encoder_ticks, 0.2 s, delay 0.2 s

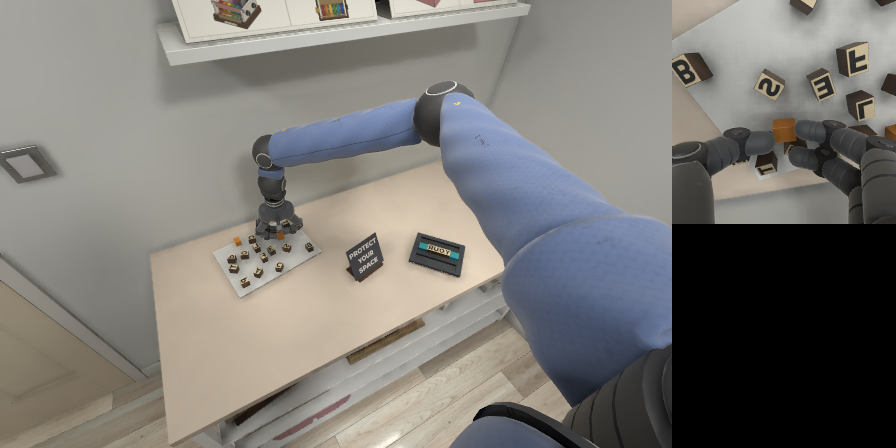R joints 86 22 -109 82 -64 -11 68, 893 -83 43, 20 0 -98, 15 99 3, 16, tips 0 -20 158, 15 20 160, -15 16 159. Torso joints 794. Camera 137 -31 813, 67 -23 -70, -32 -95 0
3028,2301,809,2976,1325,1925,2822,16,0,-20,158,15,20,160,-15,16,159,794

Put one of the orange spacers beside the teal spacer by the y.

3058,2320,820,3013,1294,1938,2827,1,0,-18,157,15,15,159,-15,15,159,791
